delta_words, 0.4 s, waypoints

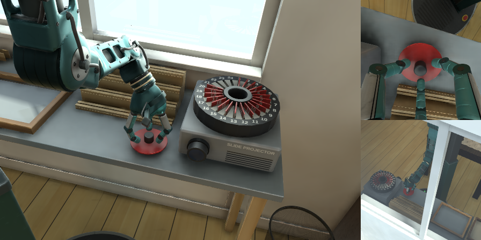R -53 555 606, 0 100 0, -88 0 47, 50, tips 0 -33 152, 29 17 153, -29 17 153. Base. Camera 591, 4 63 77, 100 -7 0

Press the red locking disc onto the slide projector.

R right 2 down 6 tipaway 1 open 1t500500500i500500500m500500500 B501500500
